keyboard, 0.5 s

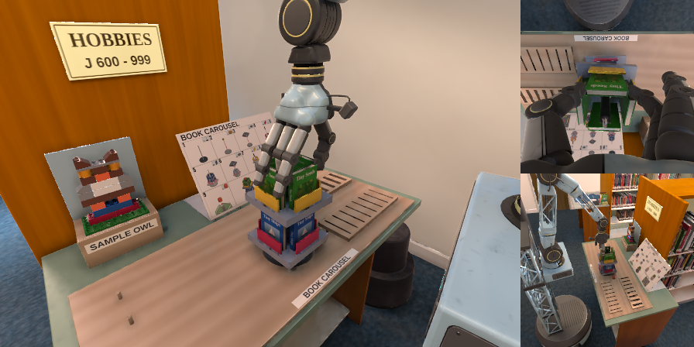R 84 234 503, -1 100 1, -78 0 -62, 71, tips 0 -49 176, 30 100 175, 0 46 178, -30 99 175. Camera 499, -2 43 90, 100 5 0

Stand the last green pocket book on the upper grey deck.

> z22 thumb 0 -12 0 index 0 16 -10 middle 0 14 0 ring 0 14 -9
